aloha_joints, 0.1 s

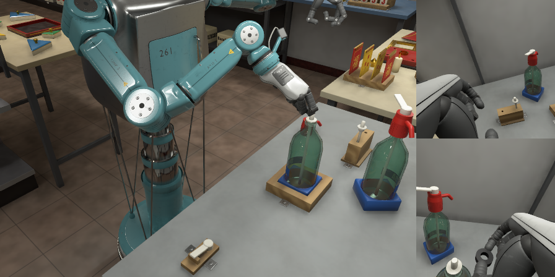R joints 60 9 -49 100 19 -94 86, 562 5 278, 17 45 -88, 93 -38 -1, 11, tips 18 28 106, 18 64 108, 6 45 63. L joints 8 75 26 124 81 -81 53, 420 372 375, 11 -40 -91, -97 -26 0, 24, tips 16 -20 106, 17 -74 107, 6 -44 75. Torso joints 361. Base. Camera 873 -697 690, -55 62 -56, 75 66 -1
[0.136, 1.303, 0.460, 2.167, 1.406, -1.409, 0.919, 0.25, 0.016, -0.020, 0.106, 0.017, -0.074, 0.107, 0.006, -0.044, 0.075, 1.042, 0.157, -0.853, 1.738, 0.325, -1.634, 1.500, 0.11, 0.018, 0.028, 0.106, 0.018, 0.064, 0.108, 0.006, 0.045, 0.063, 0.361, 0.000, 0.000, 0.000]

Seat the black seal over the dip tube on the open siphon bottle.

[0.137, 1.304, 0.459, 2.167, 1.407, -1.408, 0.920, 0.25, 0.017, -0.020, 0.106, 0.017, -0.074, 0.107, 0.006, -0.044, 0.075, 1.060, 0.133, -0.858, 1.721, 0.329, -1.637, 1.494, 0.00, 0.017, 0.029, 0.105, 0.019, 0.060, 0.106, 0.006, 0.045, 0.063, 0.361, 0.000, 0.000, 0.000]
